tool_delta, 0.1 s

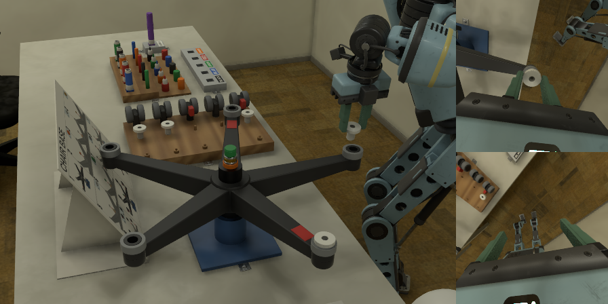R 223 349 1790, 0 100 0, 24 0 97, 110. L 271 592 1100, -3 99 12, 96 -1 29, 36. Base. Camera 803, 0 52 86, 100 0 0

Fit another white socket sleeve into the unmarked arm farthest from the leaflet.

R500500500 L496501500500500500494 B500500500
